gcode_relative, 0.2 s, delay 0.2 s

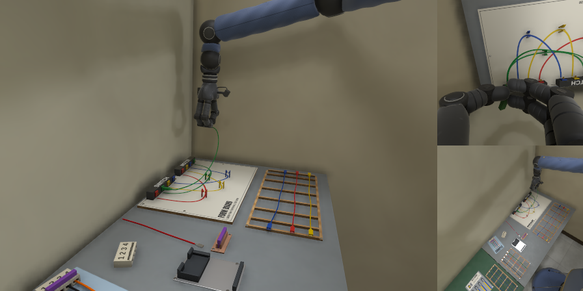R 690 -860 185, 2 0 -100, 34 94 0, 0, tips 0 -12 158, 15 4 160, -15 6 160. Base. Camera 538 329 446, 8 -96 -27, -99 -10 4

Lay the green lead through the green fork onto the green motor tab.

G91 G1 X9.0 Y-3.3 Z-16.5 A0.0 B0.0 C0.0 S0.4
